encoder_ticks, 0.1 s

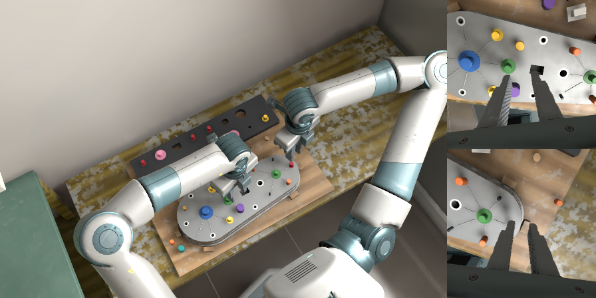R joints -33 116 56 136 119 -87 64, 376 -321 97, 0 0 -100, 0 -100 0, 22. L joints 126 1 -98 106 -56 75 -81, 404 -118 102, 0 0 -100, 3 -100 0, 32. Torso joints 371. Base. Camera 37 157 1292, 37 -26 -89, -69 -72 -8
1674,3371,2686,3595,3405,1054,2781,22,3481,2056,930,3253,1408,2897,1130,32,371,0,0,2048

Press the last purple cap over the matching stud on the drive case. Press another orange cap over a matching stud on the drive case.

1659,3328,2679,3541,3369,1007,2708,22,3450,2010,902,3106,1400,2932,1063,32,371,0,0,2048
